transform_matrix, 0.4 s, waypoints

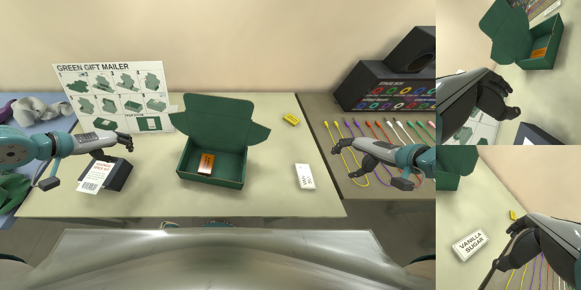R 336 -401 148, 0 0 -100, 98 17 0, 67, tips 15 6 125, 21 88 125, 4 88 125. L 365 315 151, 13 0 -99, -71 70 -9, 37, tips 15 -21 124, 21 -73 125, 4 -73 125. Base. Head 0 57. Camera 132 0 566, 54 0 -84, 0 -100 0
right matrix: -0.174 0.985 0.002 0.336 0.985 0.174 0.001 -0.401 0.001 0.002 -1.000 0.148; gripper: 0.067; thumb: 0.015 0.006 0.125; index: 0.021 0.088 0.125; middle: 0.004 0.088 0.125
left matrix: -0.696 -0.705 0.133 0.365 -0.711 0.703 0.004 0.315 -0.096 -0.092 -0.991 0.151; gripper: 0.037; thumb: 0.015 -0.021 0.124; index: 0.021 -0.073 0.125; middle: 0.004 -0.073 0.125
base: 0.000 0.000 0.000
head: 0.001 0.999

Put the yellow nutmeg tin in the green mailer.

right matrix: 0.280 0.960 0.005 0.470 0.960 -0.280 0.004 -0.388 0.005 0.003 -1.000 0.138
left thumb: 0.015 -0.020 0.124
